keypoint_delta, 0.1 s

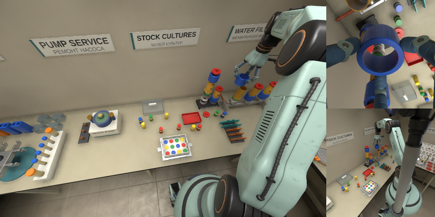R 447 441 533, -1 100 0, -75 -1 -66, 55, tips 0 -36 146, 31 17 146, -30 17 146. Base. Head -9 54. Camera 770, 0 81 58, 100 0 0

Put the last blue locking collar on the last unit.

R536501520487500495515501508t500508498i490494497m510495497 B500500500
